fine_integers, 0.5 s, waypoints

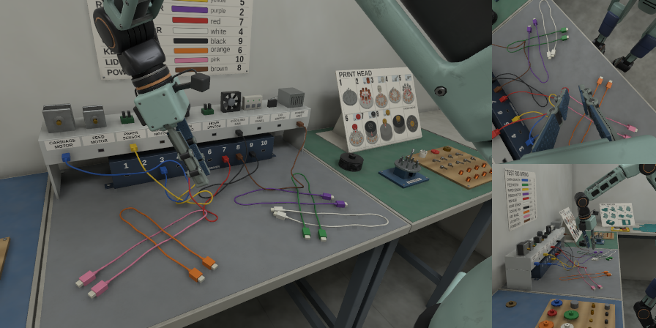R 519 -2 962, -23 -31 -92, -80 60 -1, 26. Base. Camera 86 258 1263, 66 -58 -49, -63 -77 6
51927,-232,96177,12329,-24861,2591,2584,0,0,0

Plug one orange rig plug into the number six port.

46332,3174,91598,4440,-26839,1002,2584,-12,4,1
